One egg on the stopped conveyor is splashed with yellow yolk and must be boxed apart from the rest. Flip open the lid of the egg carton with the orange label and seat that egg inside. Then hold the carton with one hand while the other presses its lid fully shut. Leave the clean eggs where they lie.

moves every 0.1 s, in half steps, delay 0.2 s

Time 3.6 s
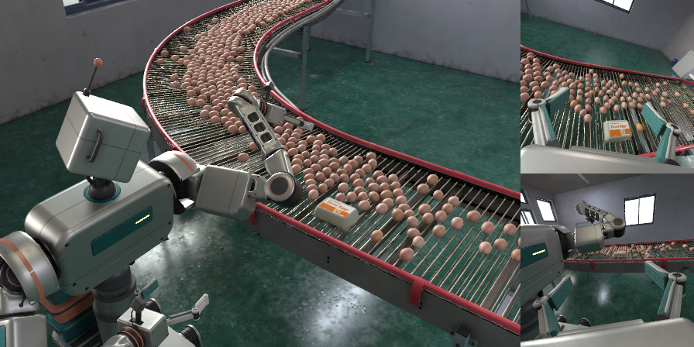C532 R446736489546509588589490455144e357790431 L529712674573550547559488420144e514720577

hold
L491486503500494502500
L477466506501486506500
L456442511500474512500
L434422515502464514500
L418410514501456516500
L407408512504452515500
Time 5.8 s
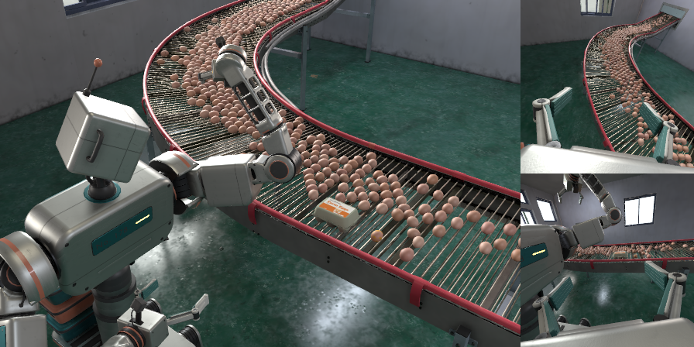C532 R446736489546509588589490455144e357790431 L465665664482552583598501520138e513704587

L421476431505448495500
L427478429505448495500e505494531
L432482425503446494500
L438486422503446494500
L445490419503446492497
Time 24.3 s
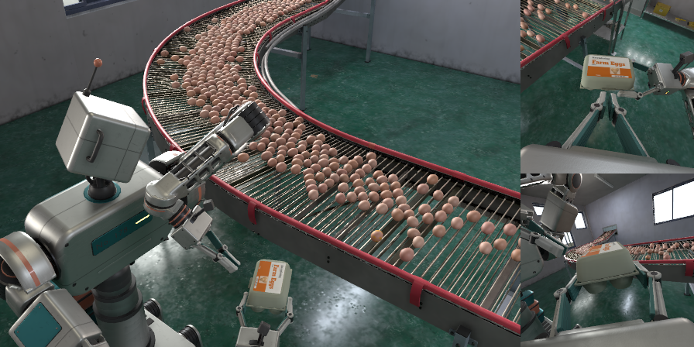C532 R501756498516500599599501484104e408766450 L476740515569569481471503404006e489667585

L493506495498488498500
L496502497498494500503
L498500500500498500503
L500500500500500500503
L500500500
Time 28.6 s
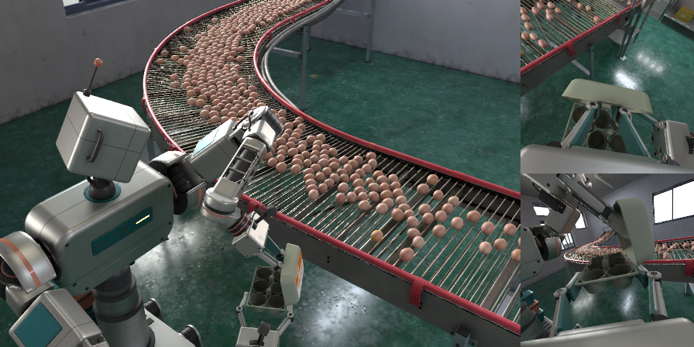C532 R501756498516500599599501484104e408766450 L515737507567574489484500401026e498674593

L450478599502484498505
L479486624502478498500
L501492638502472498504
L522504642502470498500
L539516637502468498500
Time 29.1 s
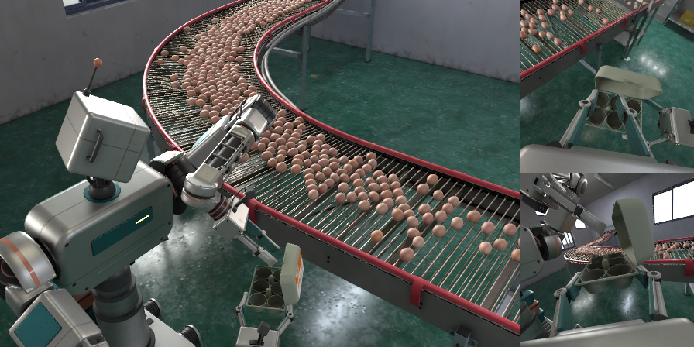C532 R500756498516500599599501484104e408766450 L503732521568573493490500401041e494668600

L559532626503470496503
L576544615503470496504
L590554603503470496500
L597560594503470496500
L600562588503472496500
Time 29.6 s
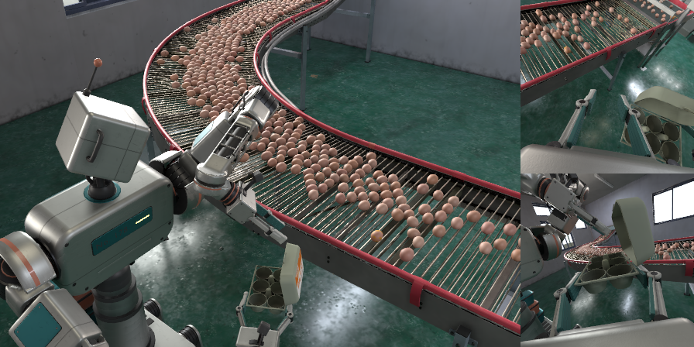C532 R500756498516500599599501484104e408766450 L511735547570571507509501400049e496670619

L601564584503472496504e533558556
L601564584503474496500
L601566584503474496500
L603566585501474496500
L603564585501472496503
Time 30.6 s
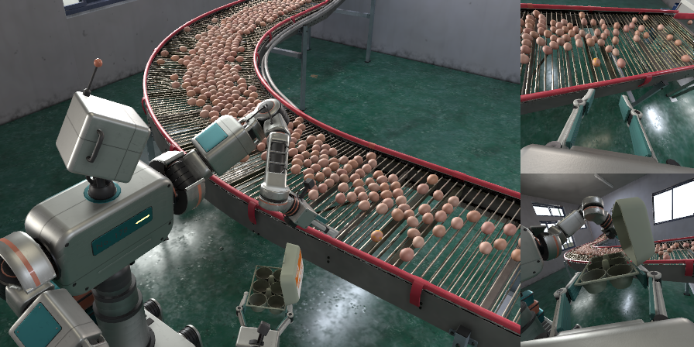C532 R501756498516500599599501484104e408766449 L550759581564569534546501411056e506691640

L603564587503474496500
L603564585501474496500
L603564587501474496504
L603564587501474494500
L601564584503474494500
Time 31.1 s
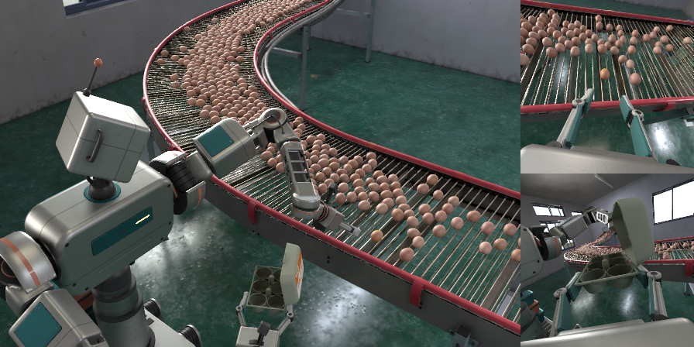C532 R501756498516500599599501484104e408766449 L570772598558567546561502421059e509701644

L596560579503476496500e519540483
L587554572501478496500e516536476
L567542556501484496500
L548530541501490496500
L528516523500494498500
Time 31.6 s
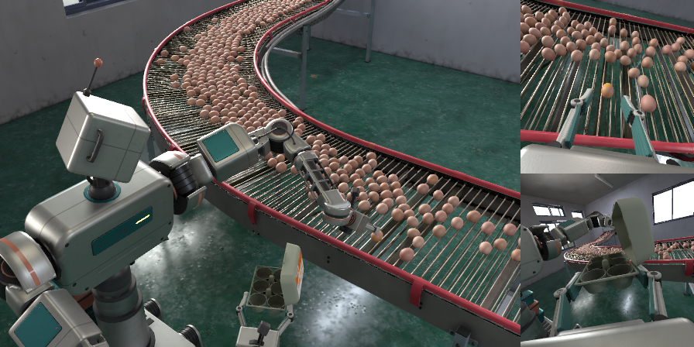C532 R501756498516500599599501484104e408766450 L589784614550565557574501433063e513710642

L514508511
hold
hold
hold
L504518503
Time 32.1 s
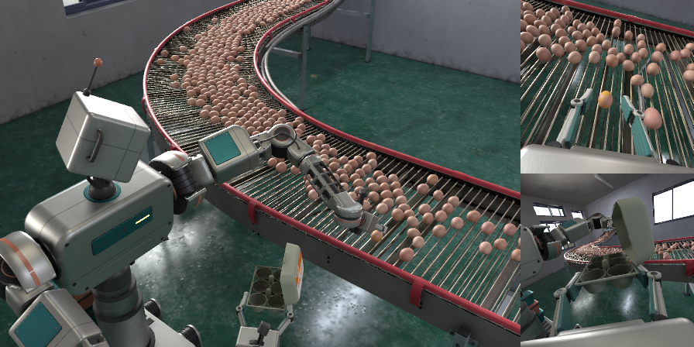C532 R501756498516500599599501484104e408766450 L596788619548565559578500437063e514713640

L507538507500500500496
L510554512
L512556512
L512552512
L510546512
L510540512
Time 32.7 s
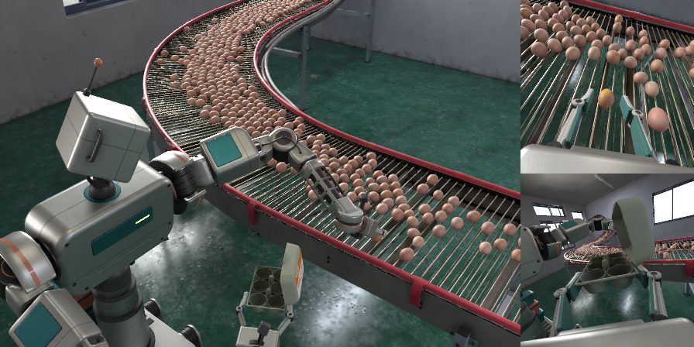C532 R501756498516500599599501484104e408766450 L597795621548564560578500437059e515717639

L508536512
L507524507
hold
hold
L500500500500498500479
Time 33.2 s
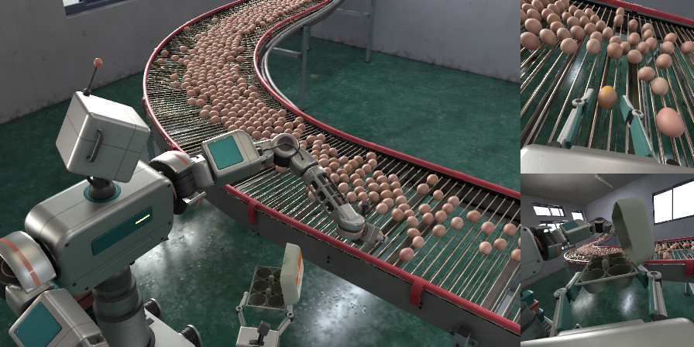C532 R501756498516500599599501484104e408766450 L599803623548564560578500437059e516721638

L500500500
hold
hold
hold
hold
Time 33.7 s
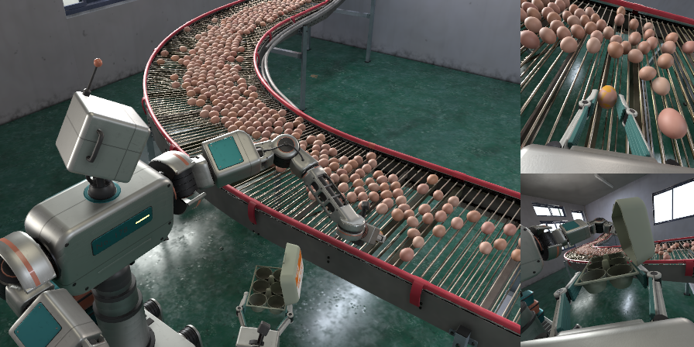C532 R501756498516500599599501484104e408766450 L599804623548564560578500437040e516721637

L500500500500500500496
hold
L500496500
L500478500
L500454500e493492519
L496424497500502500500e487480530
L491406492500502502500e485470530
L474400477497508506500e483454529
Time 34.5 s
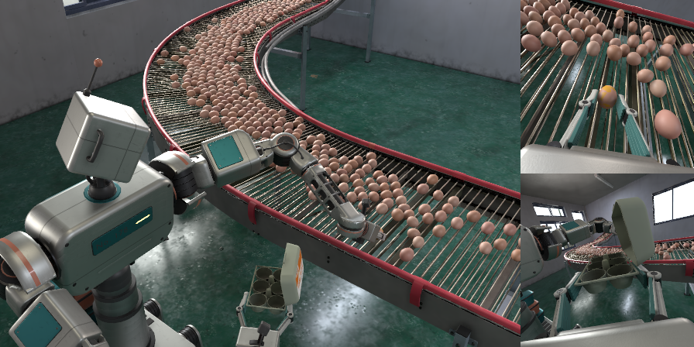C532 R501756498516500599599501484104e408766450 L599799623548564560578500437040e516721638

L452406459496512510500
L429420439495518515500
L414432424495522519500
L403440414494524521500
L398446411492526523500
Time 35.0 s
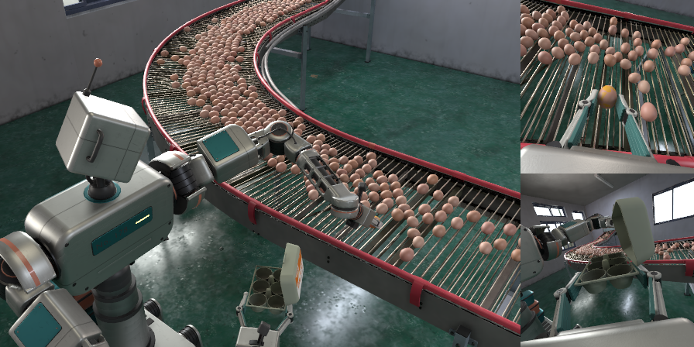C532 R501756498516500599599501484104e408766450 L591781616549569554573502431040e512713645

L396446409492526523500
L396448409492526523500
L396448409492526523500
L396448409492526523500
L394448409492526523500e491454480
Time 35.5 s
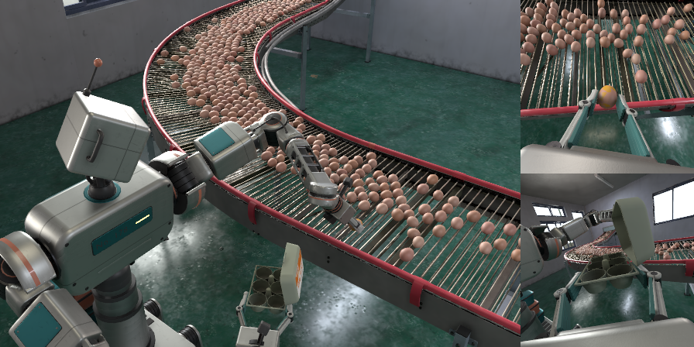C532 R501756498516500599599501484104e408766450 L571770598547578542558508419040e509706648

L394446407492526523500e492452474
L394446407492526521500e495456469
L394448407492524521500
L394448409492524521500
L394448409492522521500
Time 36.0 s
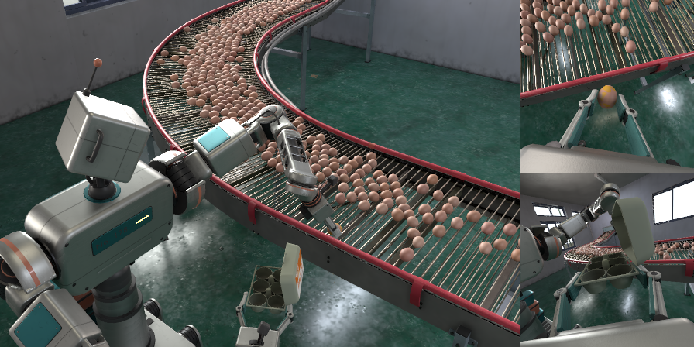C532 R501756498516500599599501484104e408766450 L551760580542586529541511410040e507697644

L394448407493522519500
L394446407493522519500
L394448407493522519500
L394446407493524519500
L394448407493524519500
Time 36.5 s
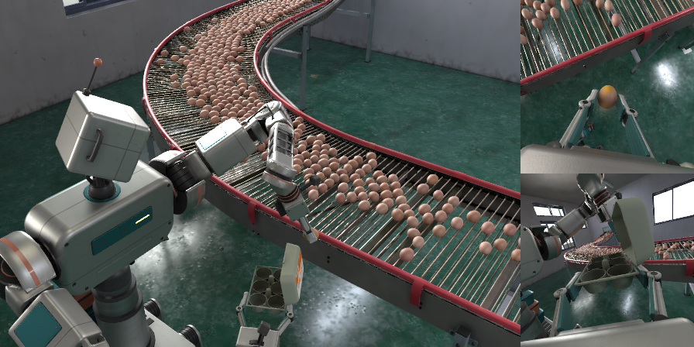C532 R501756498516500599599501484104e408766450 L530749562534592519526511404040e507690635

L394448407493522519500
L394448407492522521500
L394448407492522521500
L400454399492522521500e488472417
L409462393493522519500
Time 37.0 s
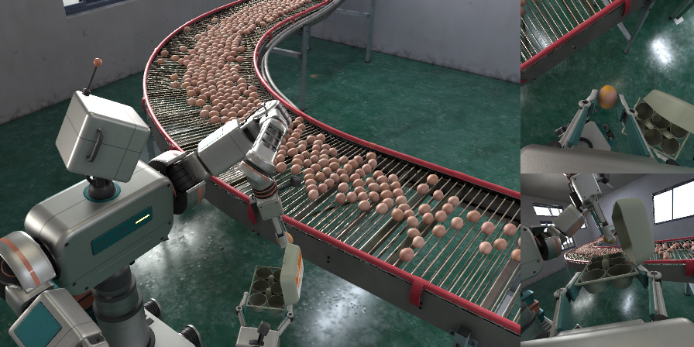C532 R501756498516500599599501484104e408766450 L510738544525596510509508401040e506683622

L428474386493522517500
L449488382493520517500
L470502381493516515500
L484514380494514513500
L494520381494514511500
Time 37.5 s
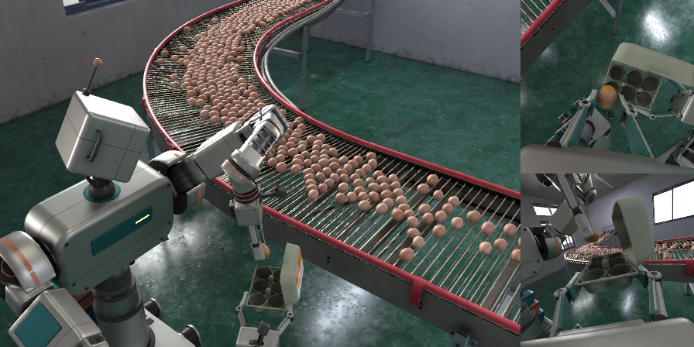C532 R500756498516500599599501484104e408766450 L495732523514599504494505400040e504679604

L499522386494512509500
L502518407495510507500
L502514431495508505500
L501508460
L501504480
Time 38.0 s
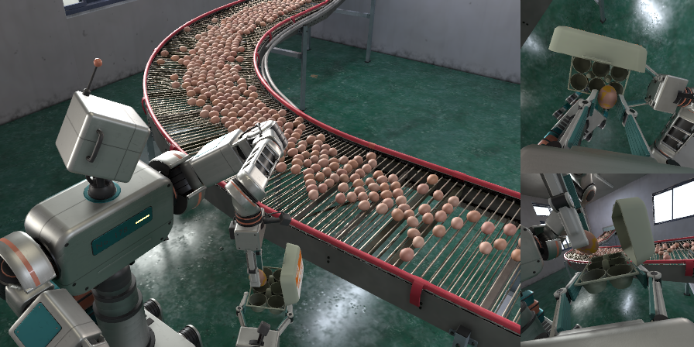C532 R501756498516500599599501484104e408766450 L494736501507600500485502401040e502682585

hold
hold
hold
hold
L500508500501500506500
L500518500504500515500
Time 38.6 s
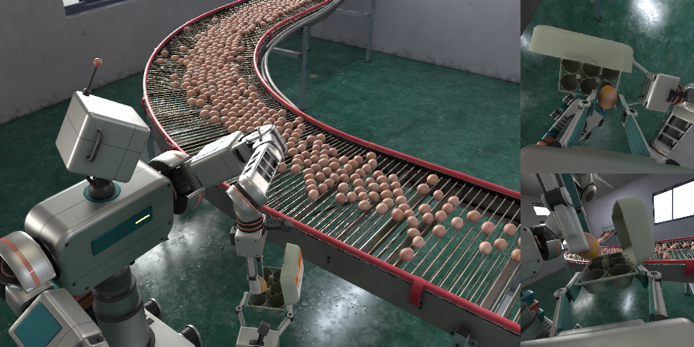C532 R501756498516500599599501484104e408766450 L494736497506600499484500401040e501683581

L502530500504500525500
L502538500505500531500
L502538500505500531500
L500536500505500529500
L500534500504500521500
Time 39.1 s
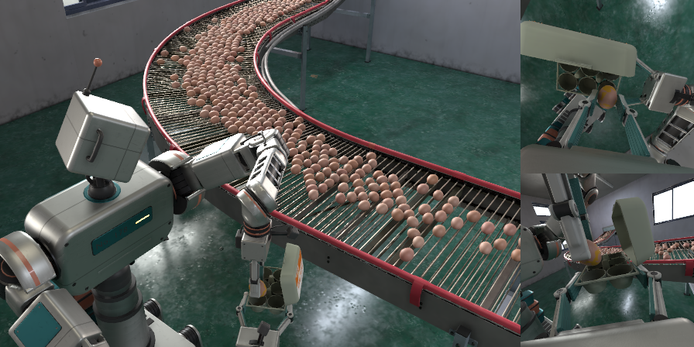C532 R501756498516500599599501484104e408766450 L494740497496600501484500401040e504687580

L500532500504500515500
L502522500503500509500
L500512500501500504510
L500504500
hold
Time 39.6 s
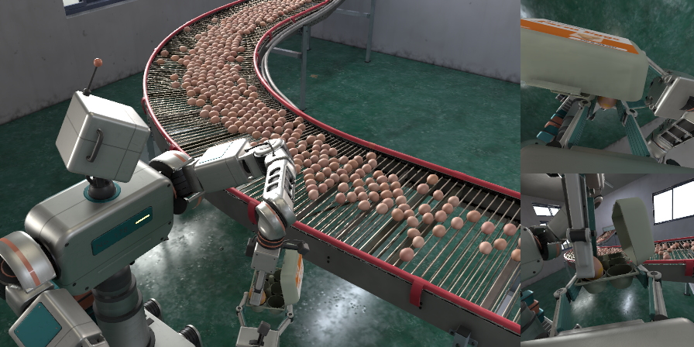C532 R501756498516500599599501484104e408766450 L494747497481598504484500401040e507694579

hold
hold
hold
hold
hold
hold
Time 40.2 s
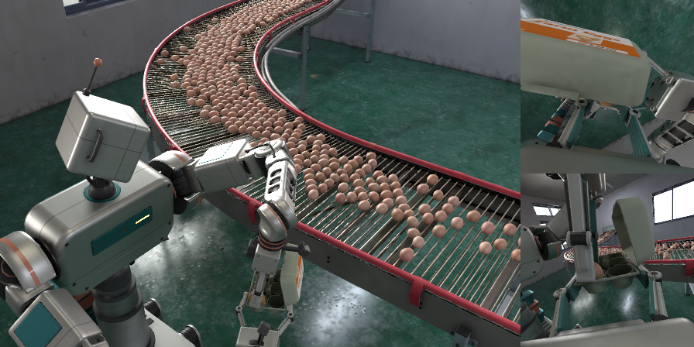C532 R501756498516500599599501484105e408766450 L494747497480598504484501401051e507694579

L498490500499500494500
L498478502496500485500
L496460501495500473500
L496446501494500464496
L496434501493500458500
L498428502492500454487
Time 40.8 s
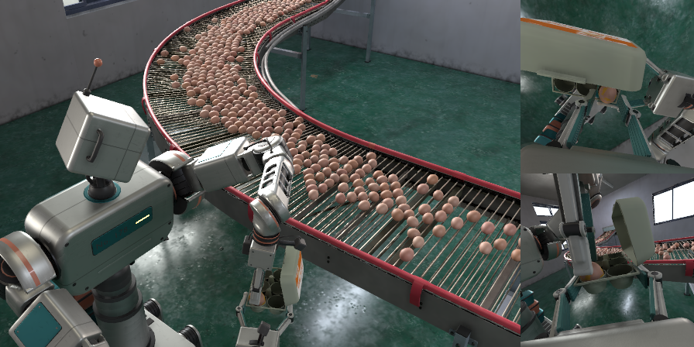C532 R501756498516500599599501484105e408766450 L494744498489599502484500401051e506692579

L499418504492500452500
L503412505492500450489
L507408505492500450500
L515410505492500452487
L536420504492500454500
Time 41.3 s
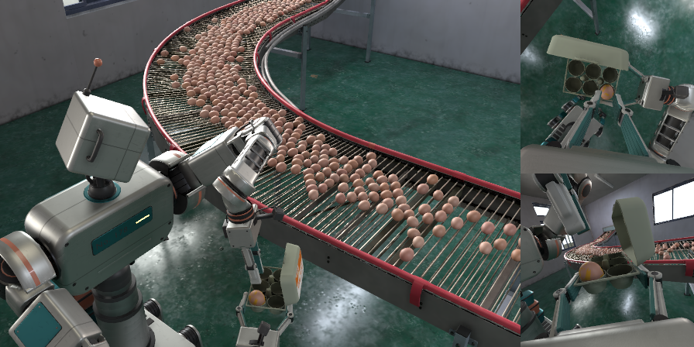C532 R501756498516500599599501484105e408766450 L494728498521598497484500401027e498678582

L557438502493500458493
L578466497494500464500
L588490495497500473500
L582516496497500481500
L563532497
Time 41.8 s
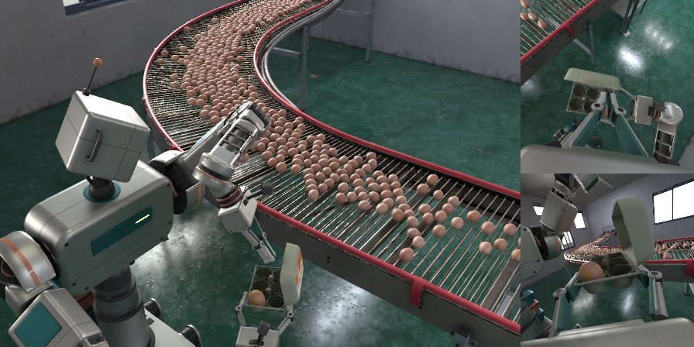C532 R500756498516500599599501484105e408766450 L503715498548587492484500401005e489667585

L541536499499500494500
L521534497498500498505
L509522497500500498504
L502512498500500500504
hold
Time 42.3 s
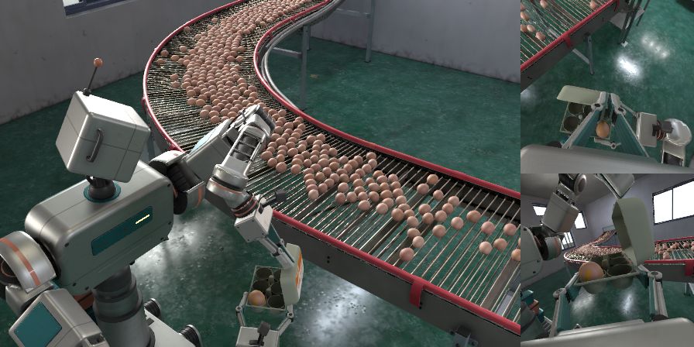C532 R501756498516500599599501484105e408766450 L513721498553584491484500401005e493671586

L500502500500500500500
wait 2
L500500500500500500503
L500500500500500500503
L500500500500500500503
L500500500500500500495
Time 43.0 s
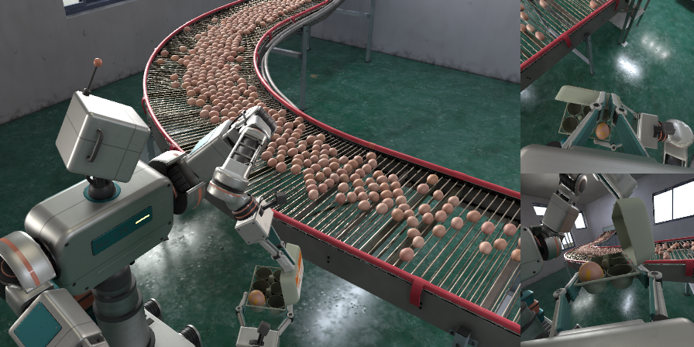C532 R501756498516500599599501484105e408766450 L514722498554584491484500401008e494671586

hold
hold
hold
L496502501500500498500
L489504502499500496500
L479506504499500494500
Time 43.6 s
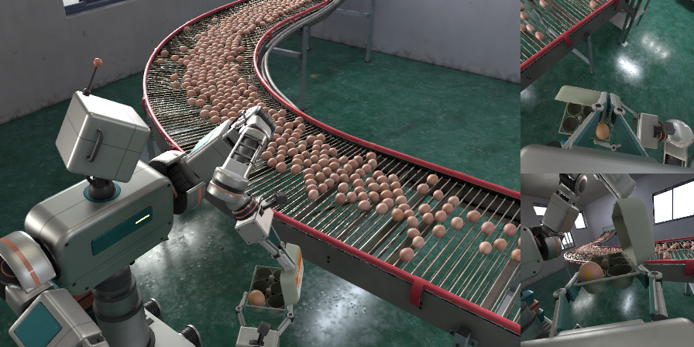C532 R501756498516500599599501484105e408766450 L514722498554584491484500401002e494671586

L469508505497500491500
L454516508498500487500
R500498500500500500500 L444526509497500483500
L437538509497500479500
L437548511497500479500
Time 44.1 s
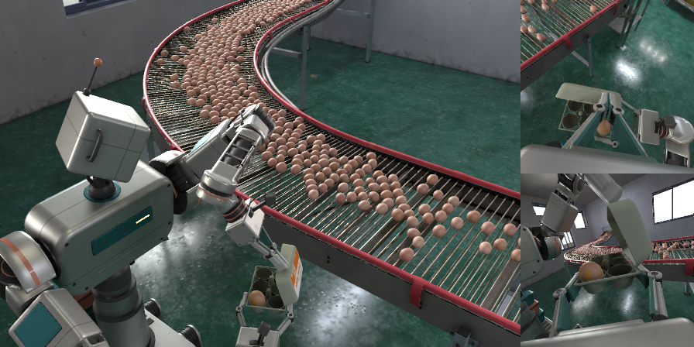C532 R501756498516500599599501484105e408766450 L508724499558581490484500401000e493670586

L443558511497500479500
L450564510497500479497
L460564509497500481500
L466558508499500484500
L474552508498500486500
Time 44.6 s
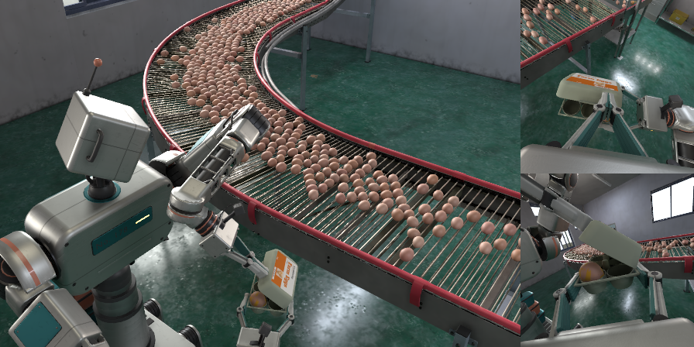C532 R501757498517501599598503483105e408766450 L496732500569571488484500401000e489668582

L475550506500498488500
L481548505500498490500
R493490503 L485542504499498492500
L489536504499500494500
L493528503
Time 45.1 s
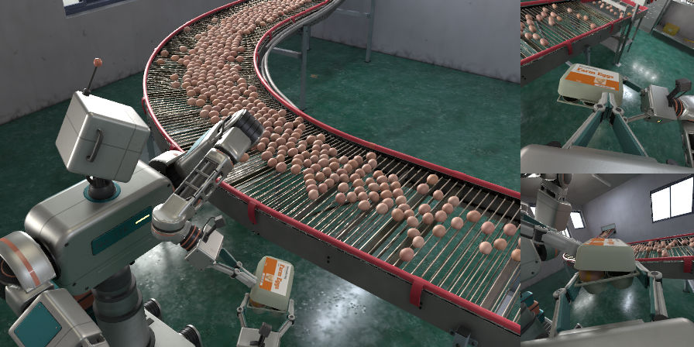C532 R501757498517501598598503483105e408766450 L489741502576563487484500401000e485669574

L495520503500500498500
L498516502500498498500
hold
hold
hold
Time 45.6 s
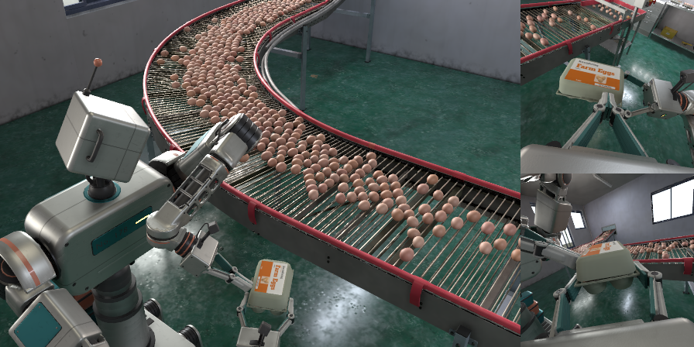C532 R501756498517501599599502483104e408766450 L486745502578561487484500401000e483669570

L506504499500500500500
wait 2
L504502501500500500510
L502498500500500500516
L494480501
L487460504500500500529
L485444507502506502500
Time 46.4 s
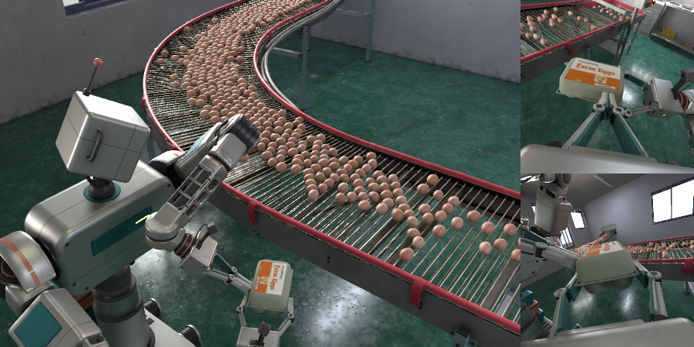C532 R501756498517501599599501483104e408766450 L486745502579561487483500401007e483669570

L485438516504516503515
L496450522505528505500
L509466528509538506514
L519482530509544506500
L525490531511546506514
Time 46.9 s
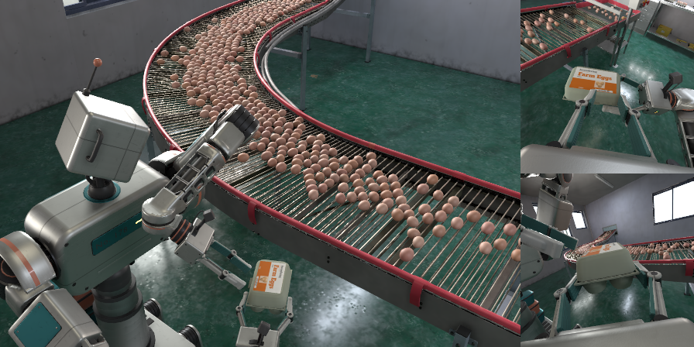C532 R500756498516500599599501484104e408766450 L483736504577562482477501403049e482665577

L527494531511548506500
L527494531511548506513
L527496531511548508500
L527498531509548508512
L527498531509548508500
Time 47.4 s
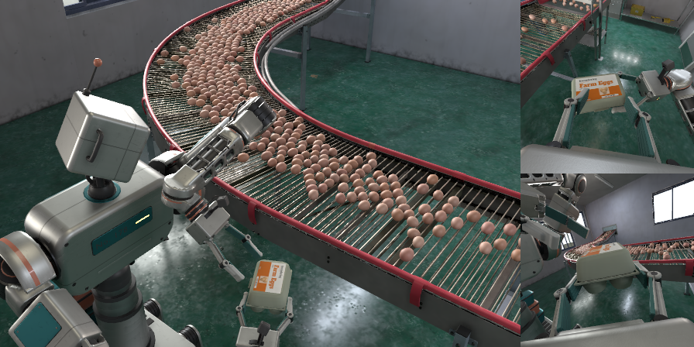C532 R501756498516500599599501484104e408766450 L488733510565567465447507415087e495669598

L527500531509548506510
L527502529511548506500
L526504527511548506507
L526504527511548508500
L526506525511548508505
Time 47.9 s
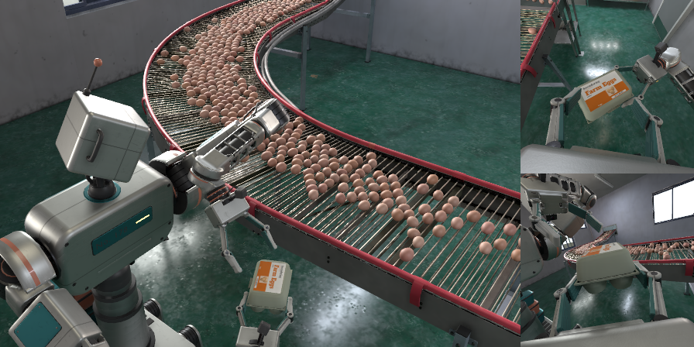C532 R501756498516500599599501484104e408766450 L493733516548573450422509438109e505682621

L526508525511548508500
L526510523511548506500
L525514521509548506500
L525516521509548506504
L525518519509548508500
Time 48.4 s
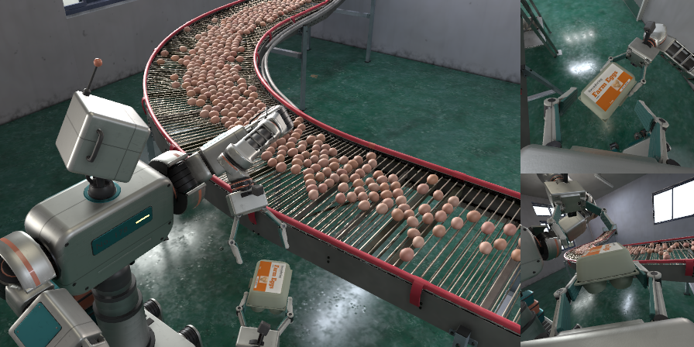C532 R501756498516500599599501484104e408766450 L498734522526579444406508467121e509695637

L523520518511548508500
L522520516509546506500e502520513
L520518516509542506500e503516507
L514514511505532505500e502508502
L511508508506522503500e504508499
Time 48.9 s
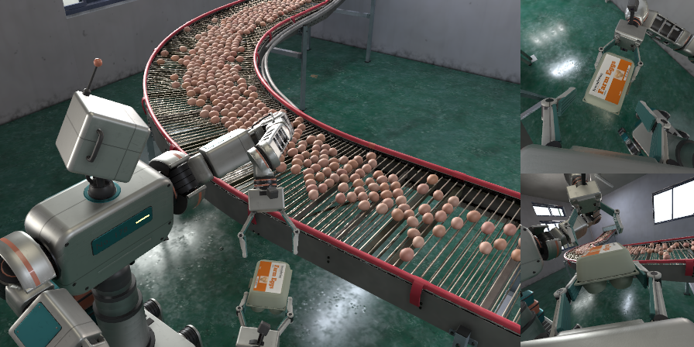C532 R501756498516500599599501484104e408766450 L503738525504583445400504500125e510703643

Re501502504 Le502504498
L504502503502506500500
hold
hold
hold
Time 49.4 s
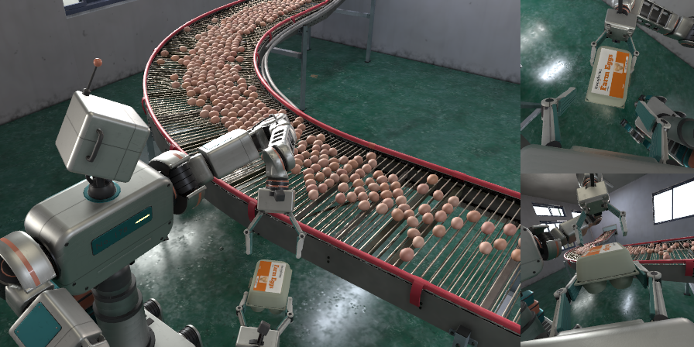C532 R501756498516500599599501484104e408766450 L505740527493585448401502516125e510704643

hold
L499518494500500502500
L498536487499500504500
L497550483499500506500
L495552481
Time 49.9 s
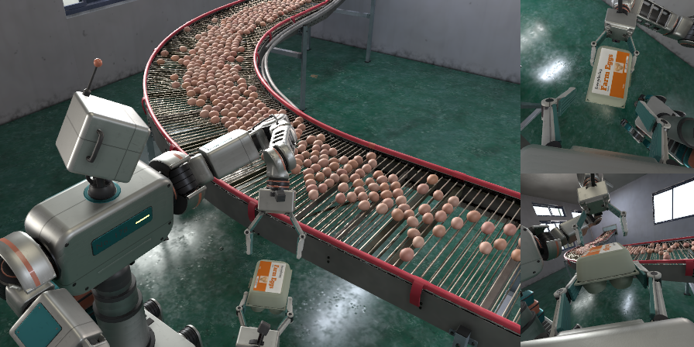C532 R501756498516500599599501484104e408766450 L505740527493585448401502516125e510705643

L496548479
L496544479500500502500
L496540479
L495534481
L496524485
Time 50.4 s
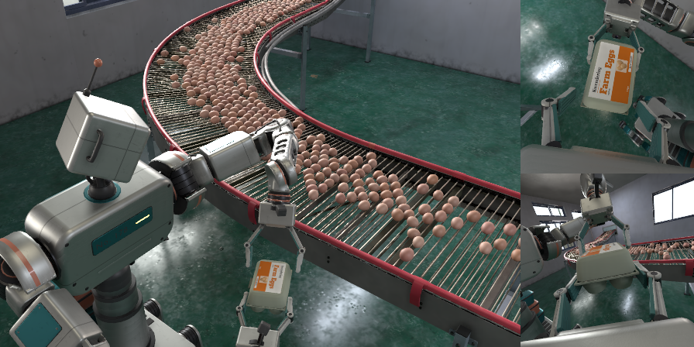C532 R501756498516500599599501484104e408766450 L505750523491585448401499516125e512708641

hold
hold
L500502498498500500476
L500500500
hold
